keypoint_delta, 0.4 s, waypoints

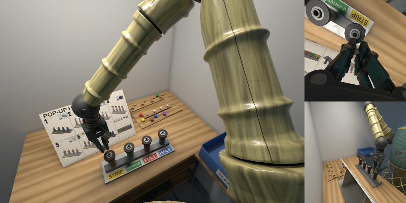R -221 524 341, 0 100 0, -78 0 -62, 10. Base. Camera 712, 0 63 78, 100 0 0

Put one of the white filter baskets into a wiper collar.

R515502491493499493508499505 B500500500
